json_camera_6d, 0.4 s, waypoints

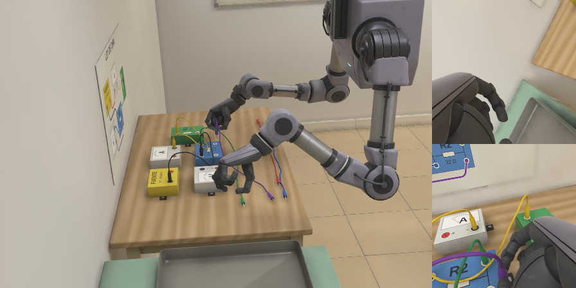R 0 -49 2076, -18 96 -19, -86 -6 50, 0, tips 15 35 108, 22 55 110, 5 45 62, -12 43 56, -28 40 51. L 37 128 1404, -14 99 4, 98 15 -16, 10, tips 15 -29 108, 22 -64 109, 5 -44 74, -11 -40 66, -27 -38 59. Base. Camera 918, -6 -90 -42
{"right": {"position": [0.000, -0.049, 2.076], "rotation": [-0.472, -0.258, -0.843, -0.863, -0.059, 0.501], "gripper": 0.000, "thumb": [0.015, 0.035, 0.108], "index": [0.022, 0.055, 0.110], "middle": [0.005, 0.045, 0.062], "ring": [-0.012, 0.043, 0.056], "little": [-0.028, 0.040, 0.051]}, "left": {"position": [0.037, 0.128, 1.404], "rotation": [0.163, -0.017, 0.986, 0.976, 0.147, -0.159], "gripper": 0.010, "thumb": [0.015, -0.029, 0.108], "index": [0.022, -0.064, 0.109], "middle": [0.005, -0.044, 0.074], "ring": [-0.011, -0.040, 0.066], "little": [-0.027, -0.038, 0.059]}, "base": [0.000, 0.000, 0.000]}

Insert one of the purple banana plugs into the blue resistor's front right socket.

{"right": {"position": [-0.004, -0.041, 2.062], "rotation": [-0.469, -0.249, -0.847, -0.867, -0.055, 0.496], "gripper": 0.000, "thumb": [0.017, 0.042, 0.106], "index": [0.021, 0.047, 0.105], "middle": [0.005, 0.045, 0.062], "ring": [-0.012, 0.043, 0.056], "little": [-0.028, 0.040, 0.051]}, "left": {"position": [0.037, 0.128, 1.404], "rotation": [0.163, -0.017, 0.986, 0.976, 0.147, -0.159], "gripper": 0.011, "thumb": [0.014, -0.028, 0.108], "index": [0.023, -0.065, 0.109], "middle": [0.005, -0.044, 0.074], "ring": [-0.012, -0.040, 0.065], "little": [-0.027, -0.038, 0.059]}, "base": [0.000, 0.000, 0.000]}
